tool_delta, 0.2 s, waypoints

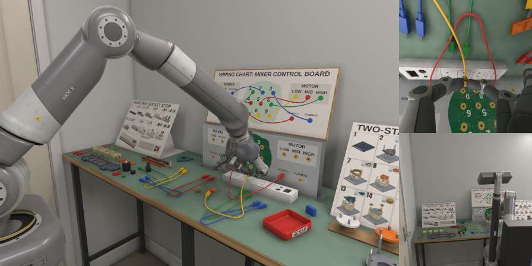R 176 349 893, 27 85 44, -78 -8 63, 4, tips 0 -15 159, 30 122 158, 0 12 160, -30 126 155. Base. Camera 416, 0 22 98, 100 1 0

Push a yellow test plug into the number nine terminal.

R476498522500499500496t500515491i500500500m500479485r500500500 B500500500
